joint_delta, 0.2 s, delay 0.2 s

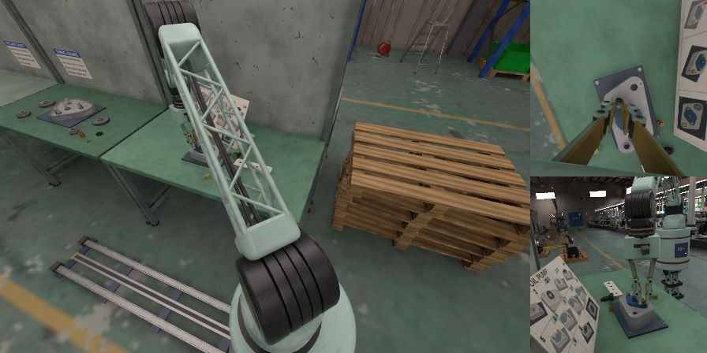R joints 41 62 70 0 48 164, 766 -634 102, -1 0 -100, -41 -91 0, 14. Torso joints 228. Base. Camera 11 135 859, 27 -64 -72, -92 -38 0

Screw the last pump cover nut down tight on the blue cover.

R500500500501500544515
